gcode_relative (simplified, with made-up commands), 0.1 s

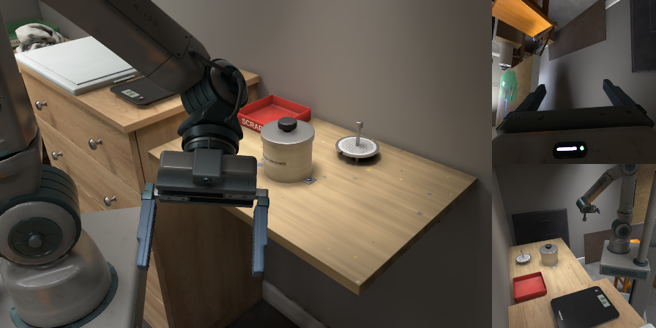R 293 -180 195, -16 -85 -50, 99 -10 -13, 110. Base. Camera 315 -532 525, 8 85 -52, 99 -12 -5

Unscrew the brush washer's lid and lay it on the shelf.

G91 G1 X6.2 Y9.7 Z-2.6 A1.5 B-7.1 C-4.1 S70.0
